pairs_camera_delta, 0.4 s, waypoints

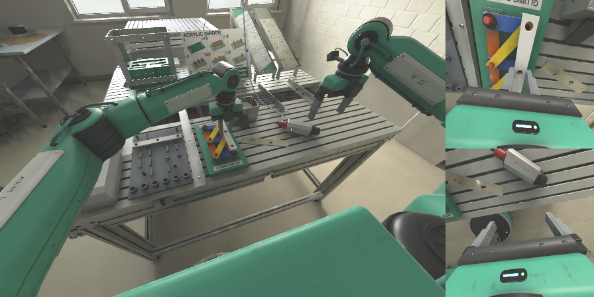R 349 -122 521, 1 67 74, 95 -22 20, 110. L 12 -72 617, 2 68 73, 96 -21 17, 25. Camera 483, 0 -68 -74

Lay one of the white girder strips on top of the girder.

R: position x=+0 y=+0 z=+0 | L: position x=+2 y=+2 z=+1 rotation rx=+0.4 ry=-1.3 rz=-0.6 grip=-23
